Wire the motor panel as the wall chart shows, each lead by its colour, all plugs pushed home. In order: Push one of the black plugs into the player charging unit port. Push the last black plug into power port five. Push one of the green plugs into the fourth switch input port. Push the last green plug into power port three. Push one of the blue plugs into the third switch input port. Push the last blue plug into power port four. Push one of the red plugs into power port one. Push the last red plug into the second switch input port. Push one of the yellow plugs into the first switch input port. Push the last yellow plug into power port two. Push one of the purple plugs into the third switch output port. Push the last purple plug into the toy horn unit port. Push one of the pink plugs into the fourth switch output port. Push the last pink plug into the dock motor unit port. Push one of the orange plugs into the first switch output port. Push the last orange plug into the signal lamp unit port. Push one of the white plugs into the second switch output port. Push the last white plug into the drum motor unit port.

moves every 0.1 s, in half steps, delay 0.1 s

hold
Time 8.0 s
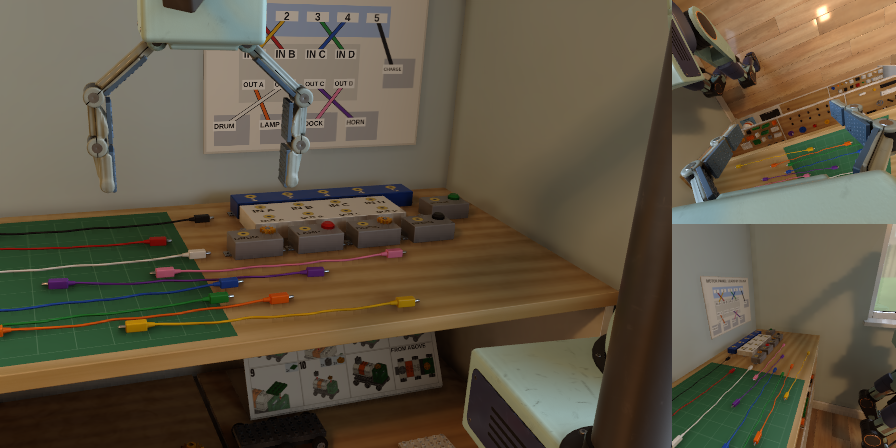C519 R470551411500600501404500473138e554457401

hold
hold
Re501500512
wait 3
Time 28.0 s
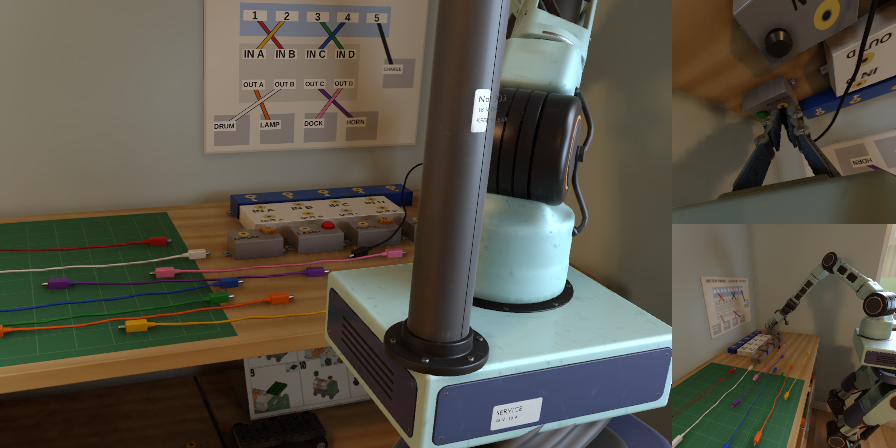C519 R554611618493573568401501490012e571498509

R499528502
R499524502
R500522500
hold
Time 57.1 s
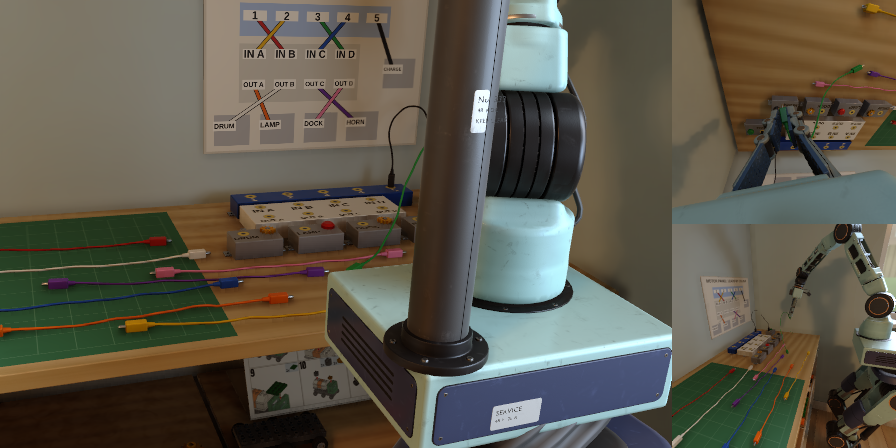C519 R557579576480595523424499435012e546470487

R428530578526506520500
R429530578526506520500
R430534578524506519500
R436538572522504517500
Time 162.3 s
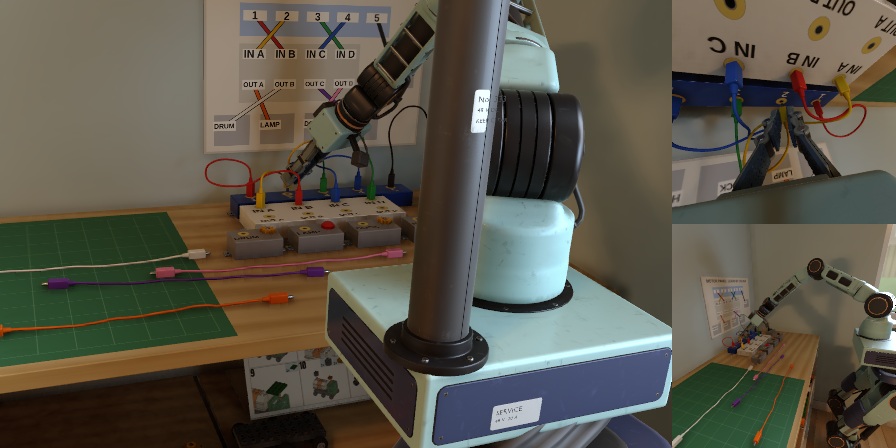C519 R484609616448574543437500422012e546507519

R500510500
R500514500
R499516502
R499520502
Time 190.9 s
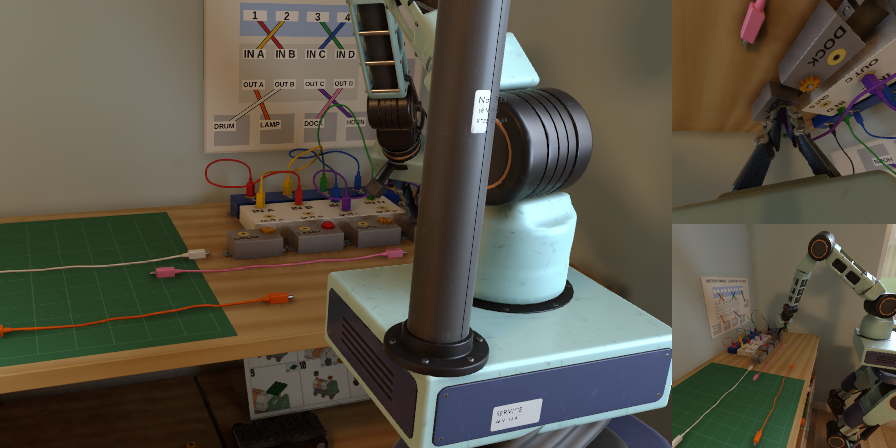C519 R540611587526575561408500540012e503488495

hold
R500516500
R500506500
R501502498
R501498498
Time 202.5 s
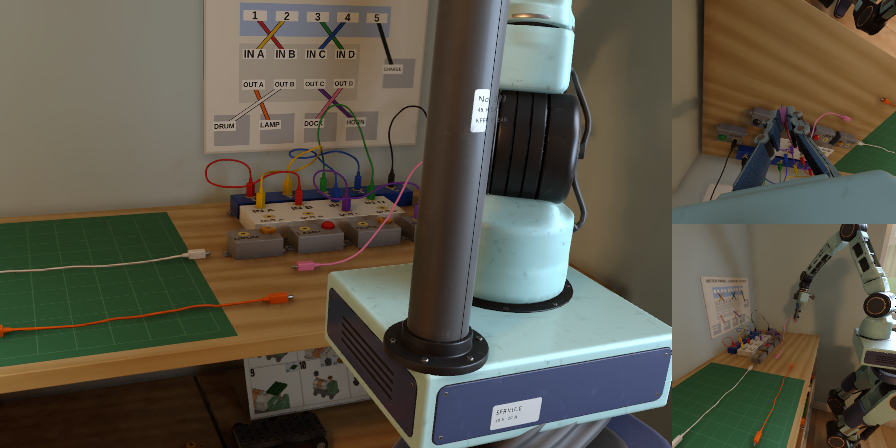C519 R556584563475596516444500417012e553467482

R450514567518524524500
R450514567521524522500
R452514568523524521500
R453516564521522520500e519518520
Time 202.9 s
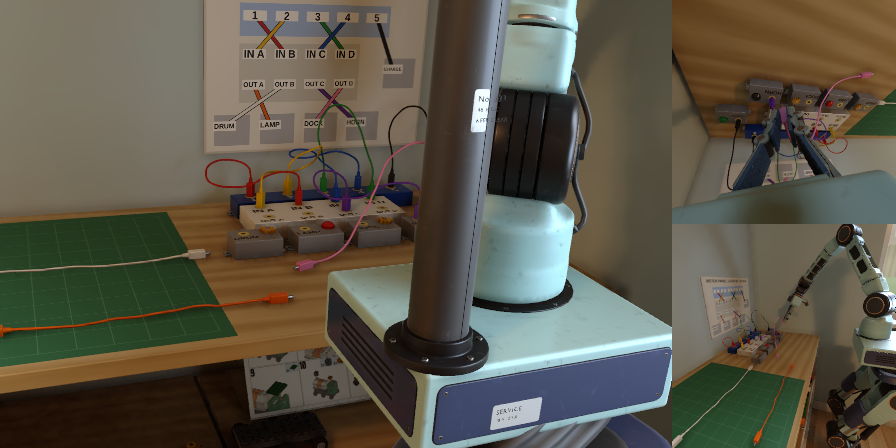C519 R546587578464587535430500428012e557471487

R454522560520522518500e524522525
R459530557519520516500e534528526
R466542547516514511500e541538532
R470552539510510507500
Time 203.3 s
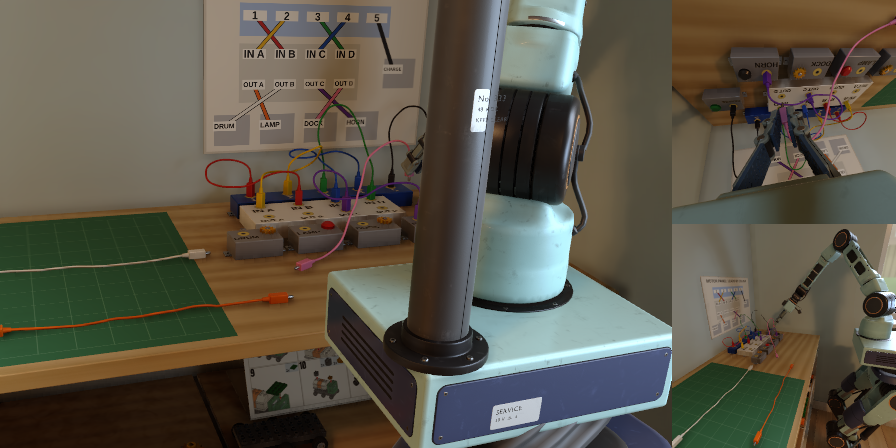C519 R537594590461577550421500439012e564477494

R474550534507506504500
R477546531
R478536527
R478526525
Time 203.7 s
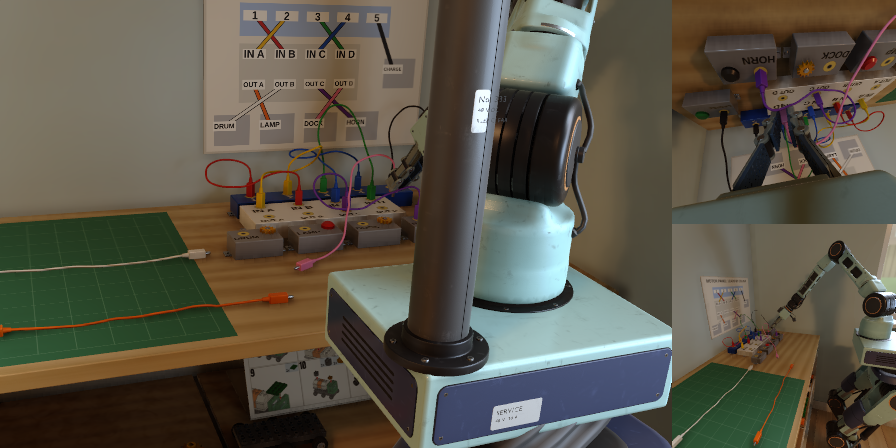C519 R532604598460575554419500441012e568487501

R484512520
R488506513
R494502507
hold
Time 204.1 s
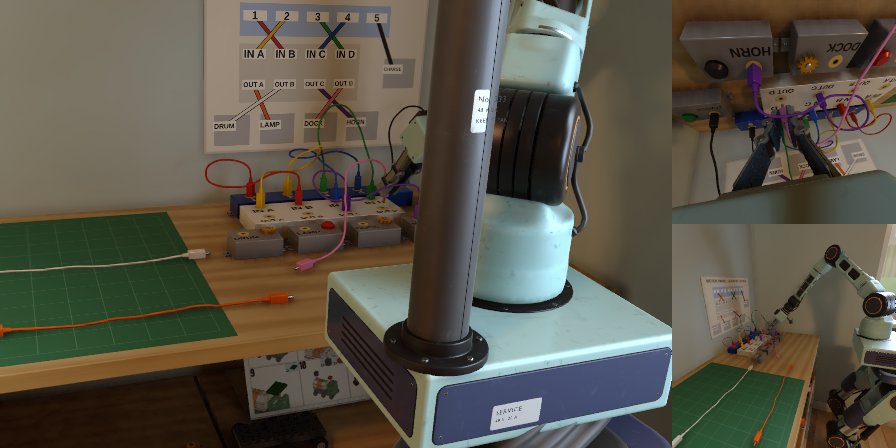C519 R529606601461575554419500441012e567489504

hold
R500500500
hold
hold
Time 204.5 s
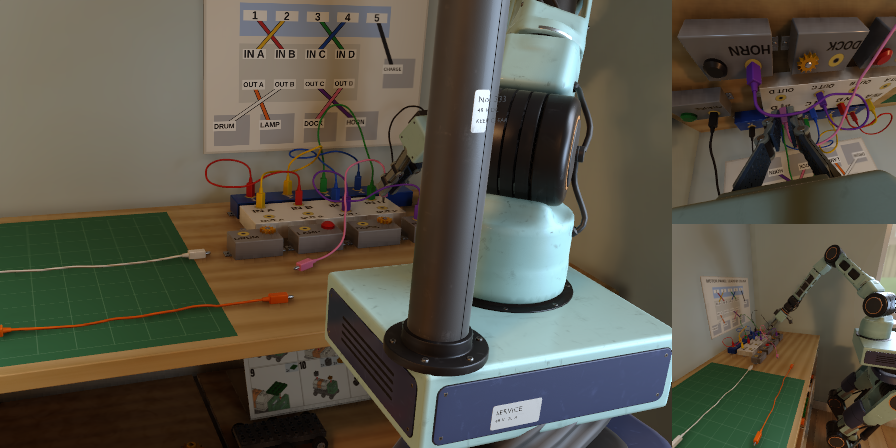C519 R529606601461575554419500441012e567489504

R500504500
R500508500
R500510500
R500512500
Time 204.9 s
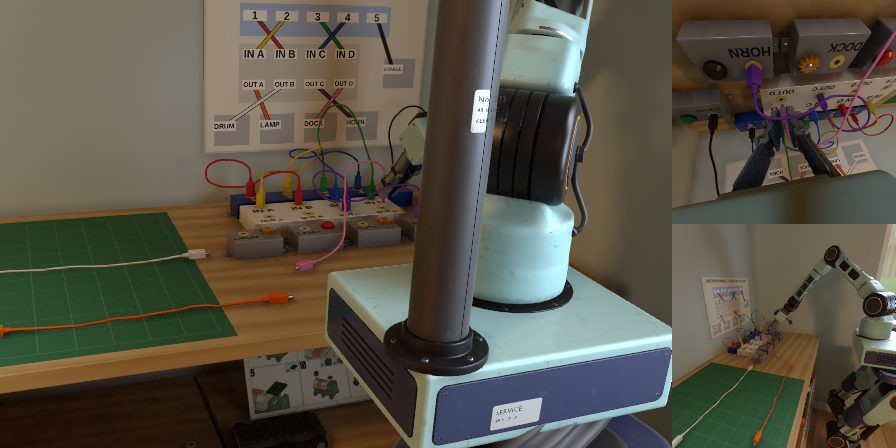C519 R529608601461575554419500441012e568490505

R500512500
R500512500
R500510500
R500512500
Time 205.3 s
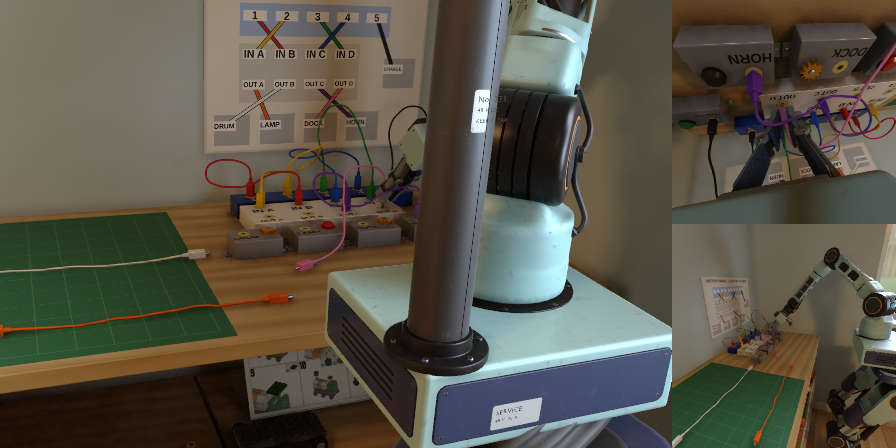C519 R529610601460574554419500441012e570492506

R500516500500502500500
R500518500
R500522500
R500526500
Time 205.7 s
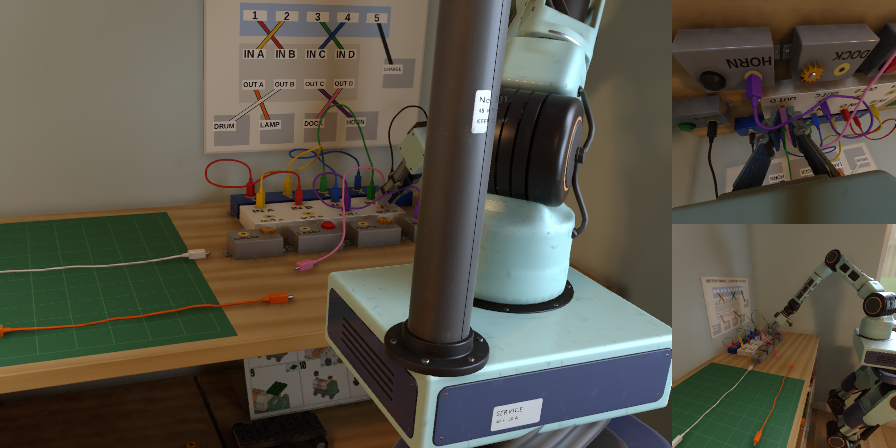C519 R529611601460574555419500441012e573495506

R499528502
R499524502
hold
hold
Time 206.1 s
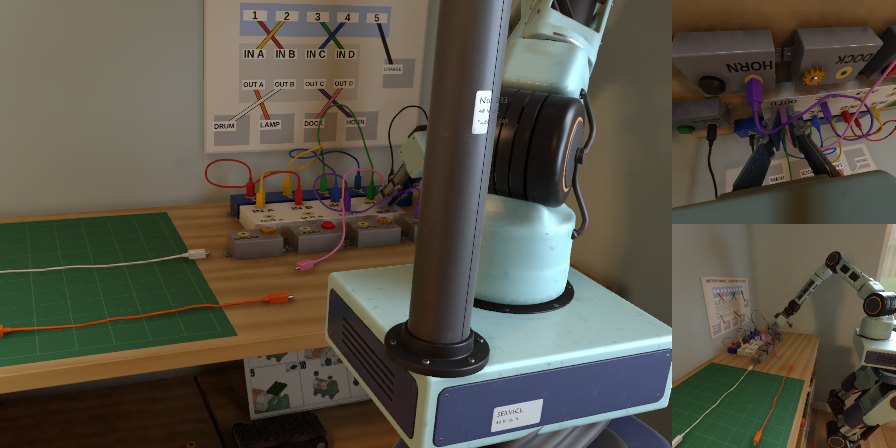C519 R529612601460573555419500441012e575496506

R500514500
R500506500
R500500500
R500498500
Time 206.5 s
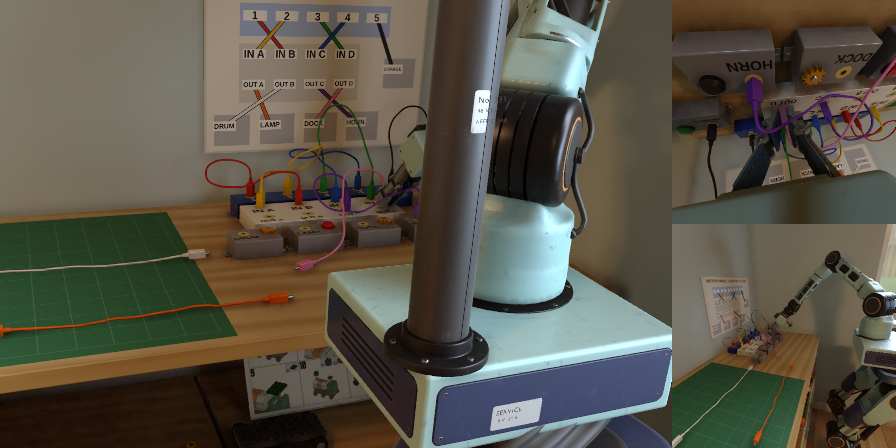C519 R529612601461574554419500441012e573495506

hold
hold
R500498500500500500512
hold
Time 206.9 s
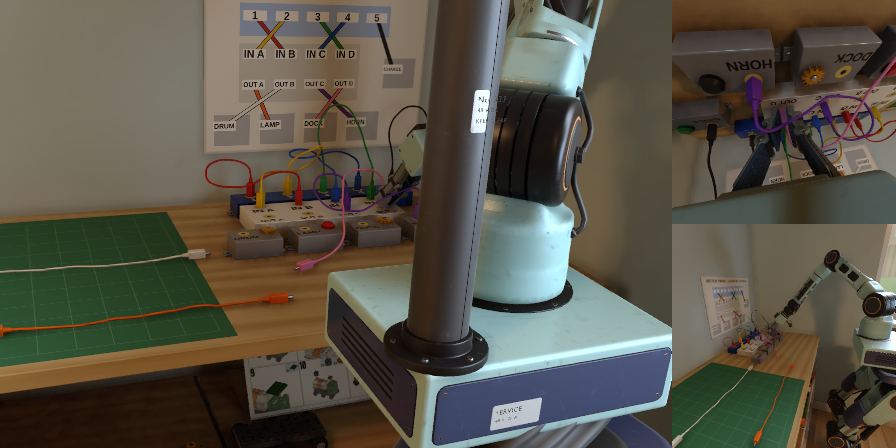C519 R529612601461574554419500441012e572494506

hold
hold
R500500500
hold
hold
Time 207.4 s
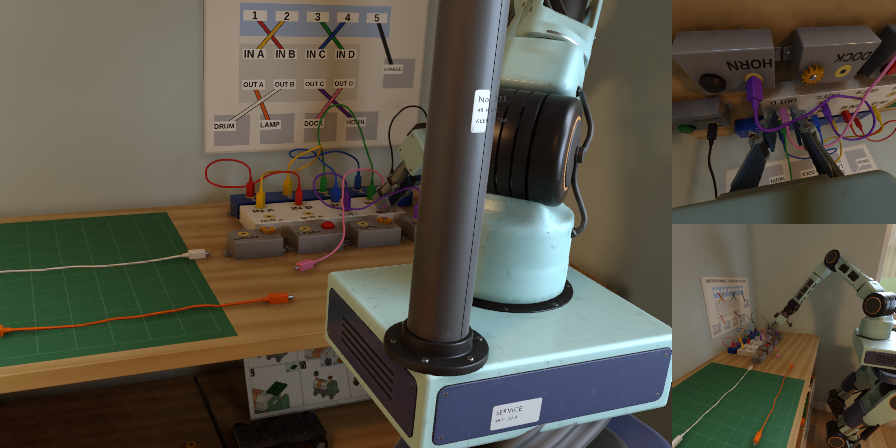C519 R529612601461574554419500441024e572494506

hold
R503496497
R504490495
R507480491
R510470486
R514462481498502499500
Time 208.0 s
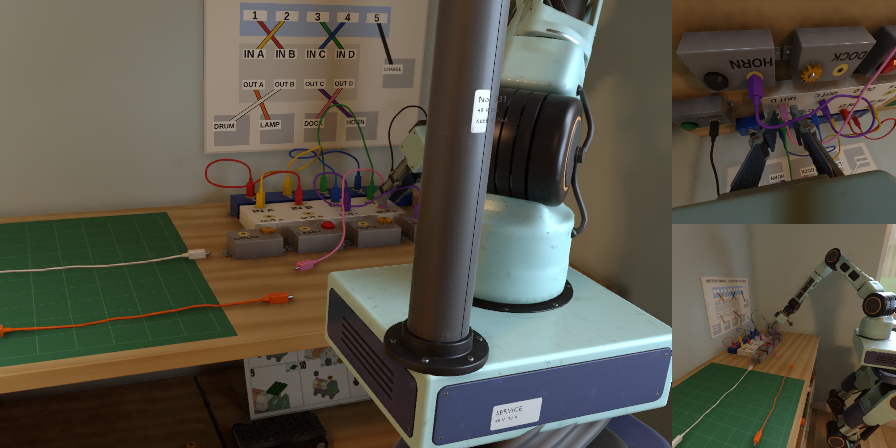C519 R530608600461574554419500441024e571490503

R514456479495506496500
R513454477490510493500
R511454474484514489500
R511458468480518488500
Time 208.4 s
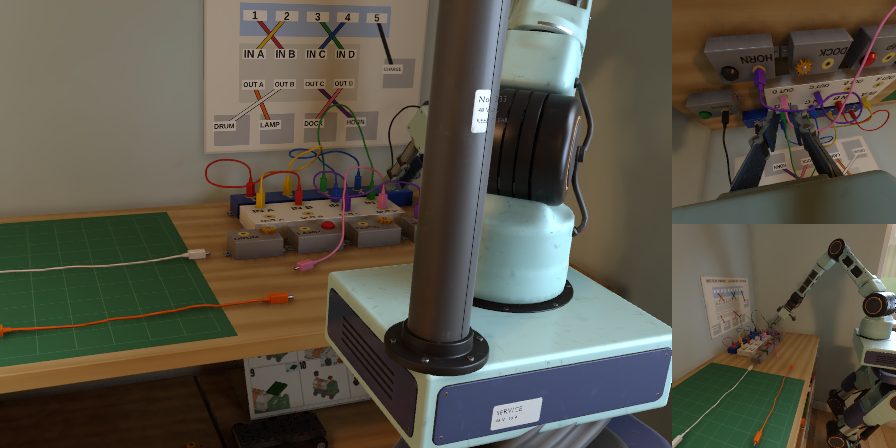C519 R533599595467578552416500446024e557478496

R506466462478522488500
R502476455474526489522
R499486444472526488500
R497494437472526488500
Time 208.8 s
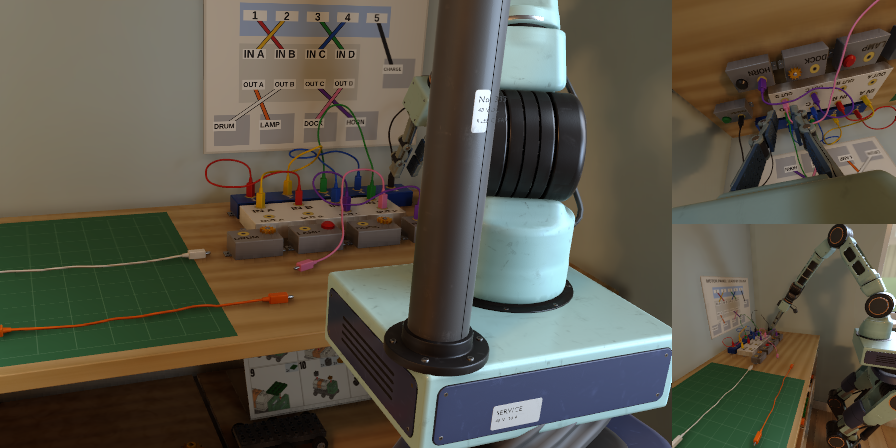C519 R534592586481588543408499461027e537471489

R496500432472526490500
R494502432472526490500e432498477
R495502430471526492500e439500479
R493502429471526494500
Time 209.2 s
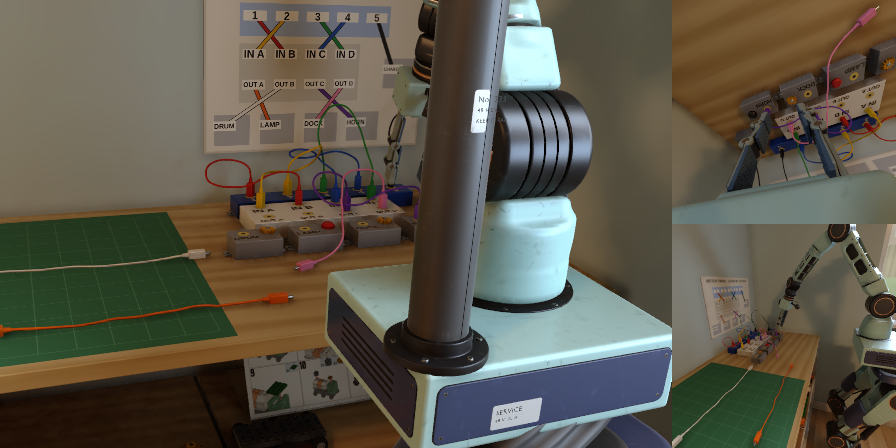C519 R533591571494596526402500480046e523470483

R495504430471526494500
R493504429470526496500
R492502433471526498500
R488502440469526500500
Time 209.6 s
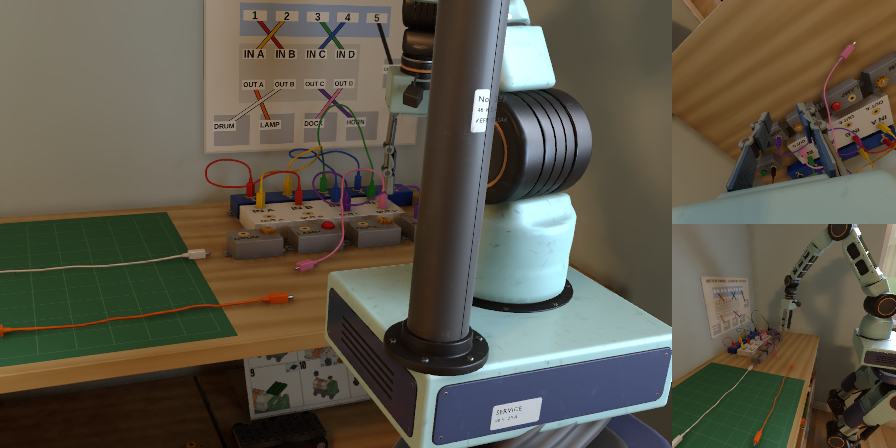C519 R532591556500600507400500500046e517470481

R480502453470524502500
R467502468470524504500
R458500488470526504500
R449502504471526506500
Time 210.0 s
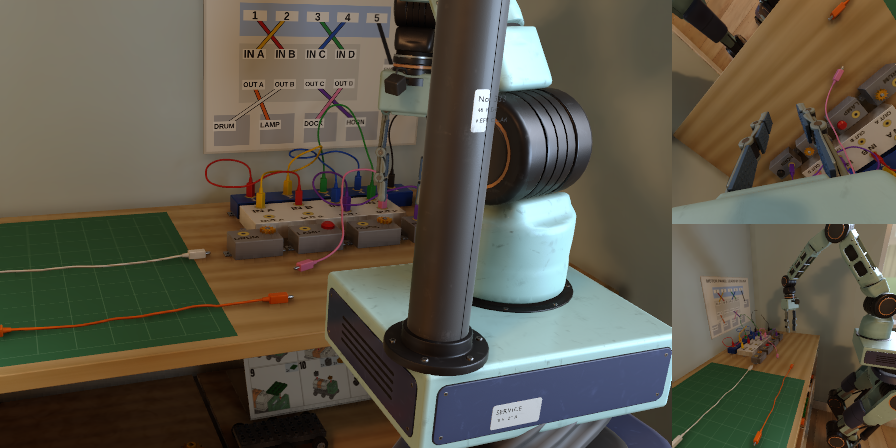C519 R526591547498599485402501519046e513475486

R442502515473526509500
R440500521475524509500
R437500524474524511500
R442504523473526513500
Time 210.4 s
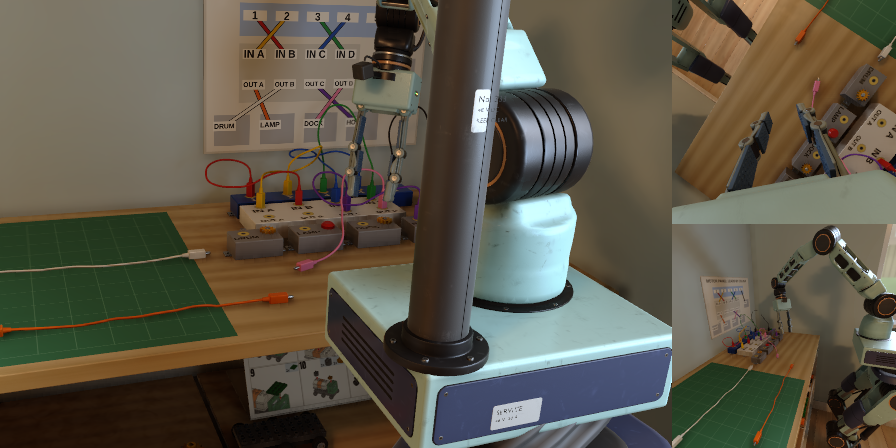C519 R513591550487593466407501538046e511486498

R447510520475526514500
R454520514477526514500
R465530507479526517500
R475538501479526517500
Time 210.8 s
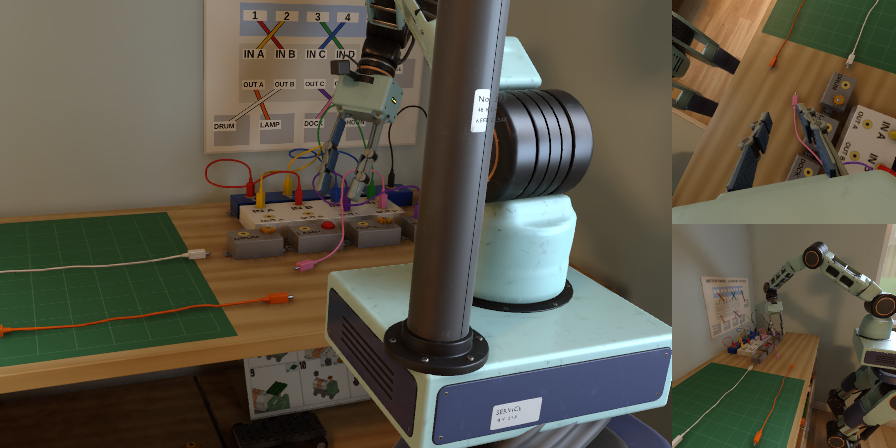C519 R502594554471584454417501555046e514498509

R482546497481524517500e519548534
R486548492483522516500
R490546493488518513500
R493536494493512509500
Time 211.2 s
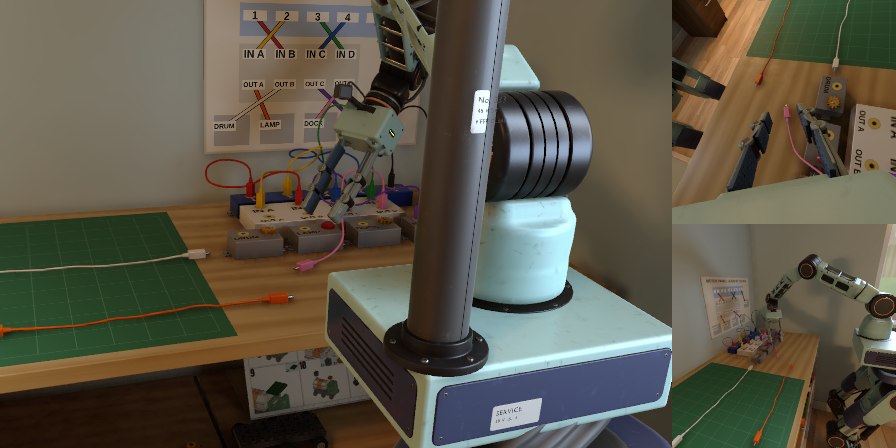C519 R498604553453572449427501568046e518508516

R495528495496506505500
R497516497497504503500
hold
R500502500
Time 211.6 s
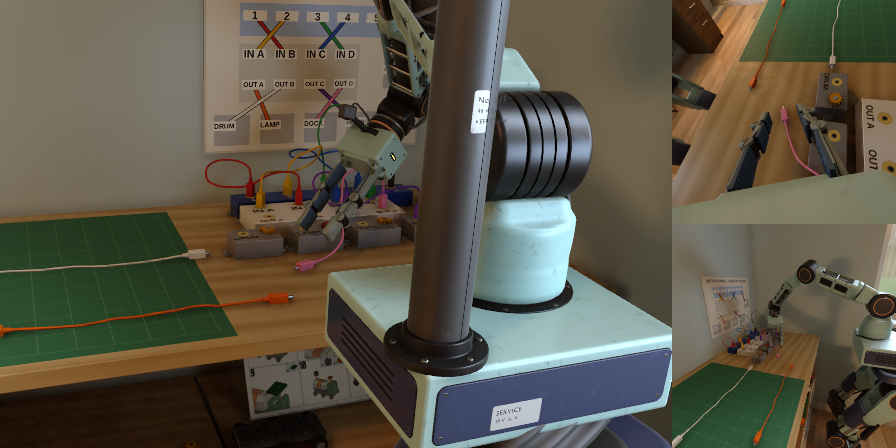C519 R497609552448568449431501572046e519511517

hold
hold
R499504498502500501481
R497506495
R494516490
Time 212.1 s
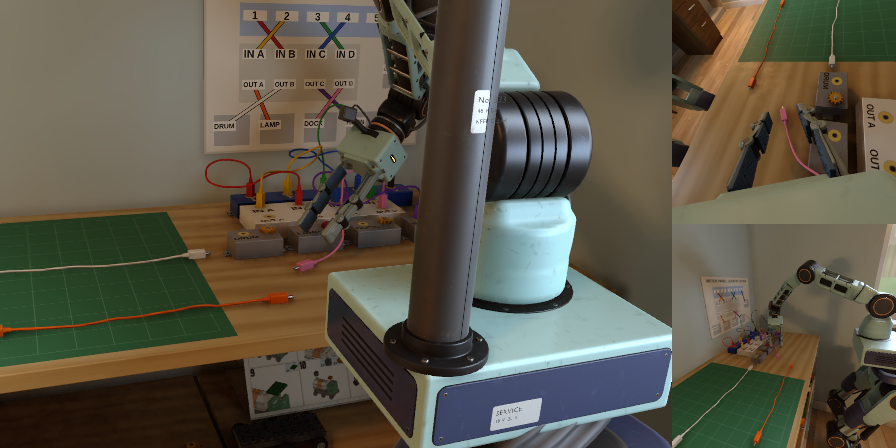C519 R497610551448569449431500572041e519510517

R492526485
R488534482
R488536484501500498500
R493530490
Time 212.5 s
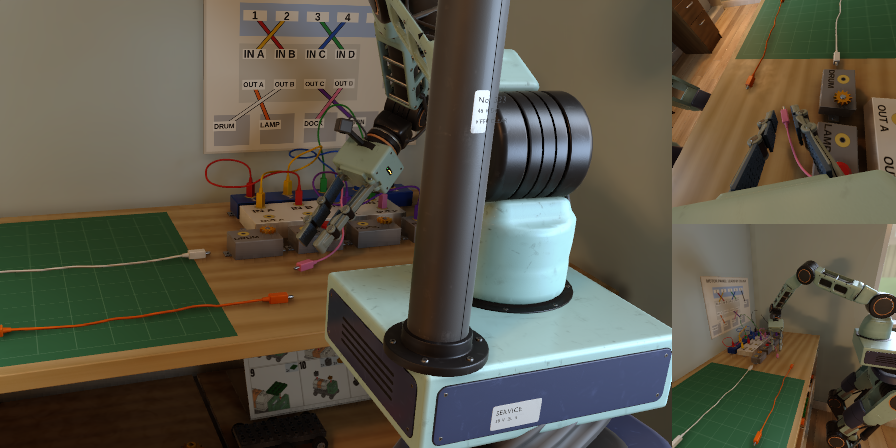C519 R495616548448569449430500572027e517512517

R495522495
R499514498
hold
hold
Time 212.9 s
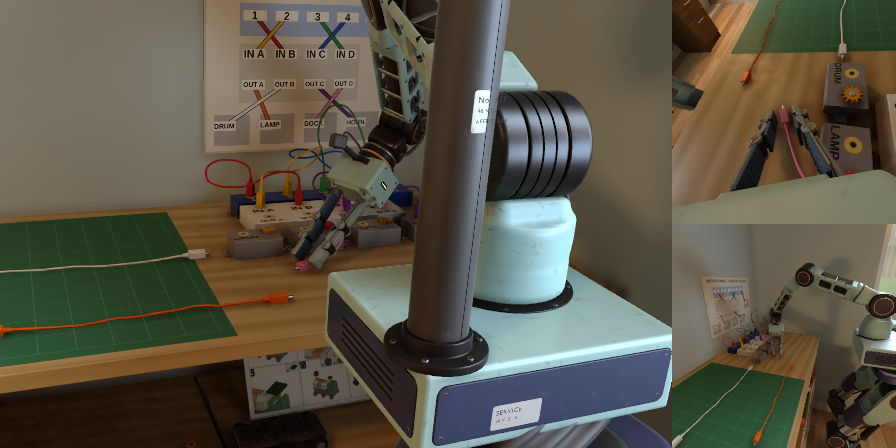C519 R494620547448569449430501572027e517514518

R500500500500500500485
hold
hold
hold
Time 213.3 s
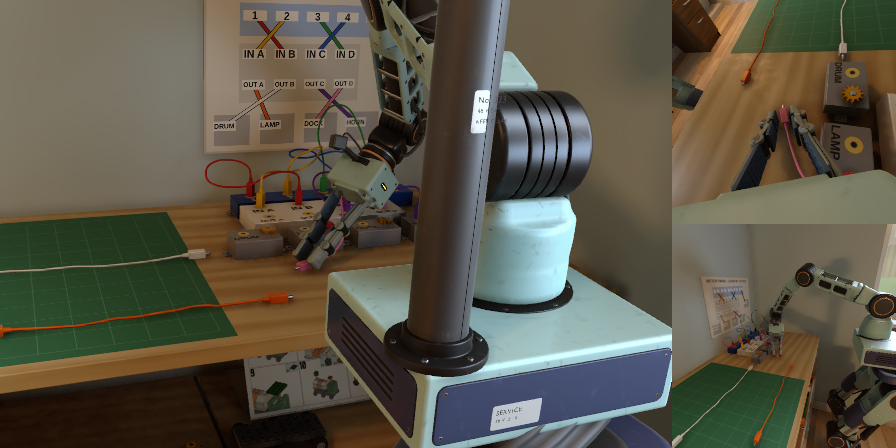C519 R494620547448569449430501572013e517514518

hold
R500504500
R500508500
R500510500
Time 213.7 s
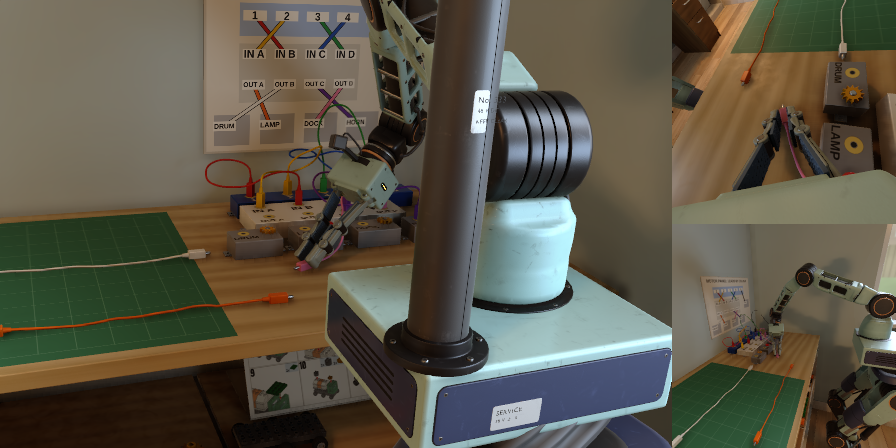C519 R494621547448569449430501572013e517514518

R500512500
hold
R500508500500500500493
R500508500501500498493
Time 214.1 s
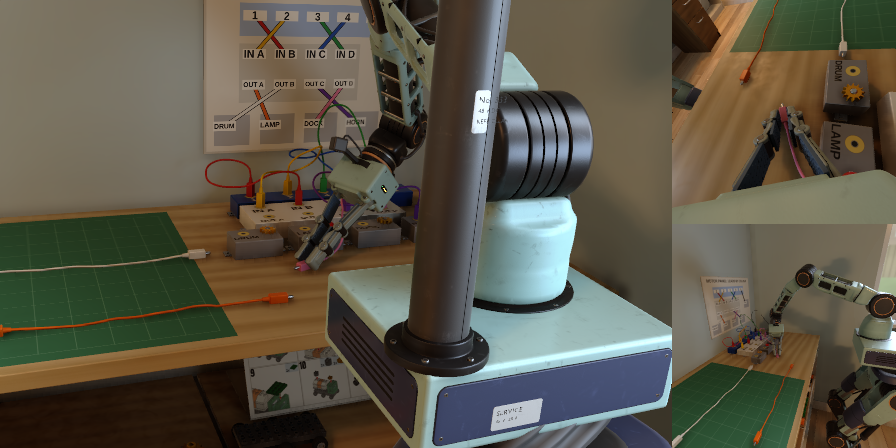C519 R494621547448569449430500572013e517515518

R500508500501500498493
hold
hold
hold
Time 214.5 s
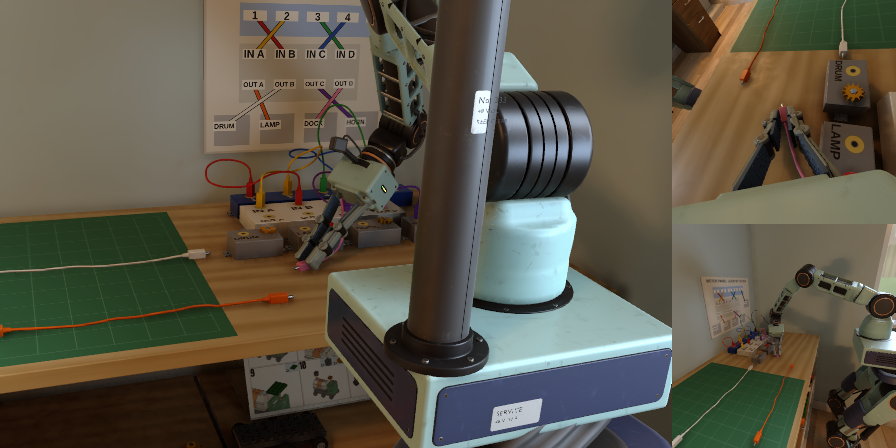C519 R494621547448569449430501572012e517515518

hold
R500504500
R501498502
R503488505502500499500
R504474507503498497500
R504464507505496495500e485474486
R506462510511494491500
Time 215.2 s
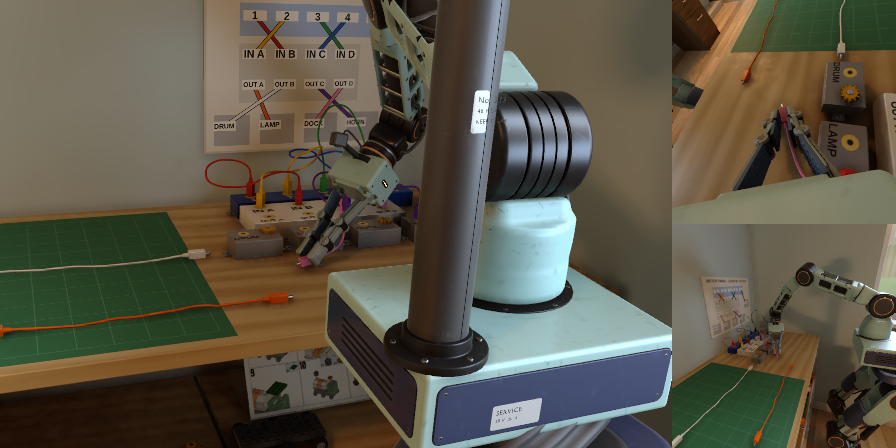C519 R495618548450571450430500571012e516511516

R509460513514490485500
R510462515520488481500
R508464515522488479500
R509464513525486478500
